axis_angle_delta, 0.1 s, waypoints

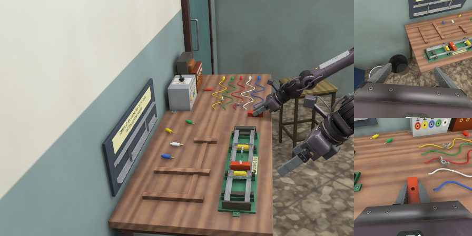R 670 -338 20, 79 21 -58, 26 -97 1, 26. L 266 437 302, 68 5 -73, -1 -100 -8, 110. Base. Camera 22 1284 854, 51 -74 -44, -85 -52 -9

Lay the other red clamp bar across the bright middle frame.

right position: 0.0 0.0 4.0; rotation: 0.73 0.69 0.03 0.4; gripper: 0.0
left position: 0.0 0.0 0.0
base: 0.1 0.0 0.0
